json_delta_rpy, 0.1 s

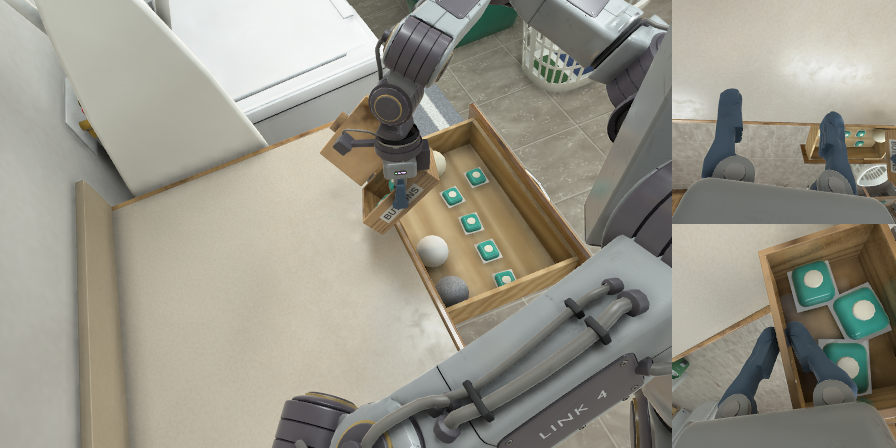R 365 -89 1050, -1 26 -97, 26 -93 -25, 5. L 347 307 1158, 10 -4 -99, 41 -91 7, 72. Base. Camera 250 331 1675, 28 -48 -83, -95 -24 -18

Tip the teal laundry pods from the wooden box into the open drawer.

{"right": {"position": {"x": -3.7, "y": -15.6, "z": 0.9}, "rotation": {"roll": -0.7, "pitch": 3.4, "yaw": -1.3}, "grip": 0.00}}
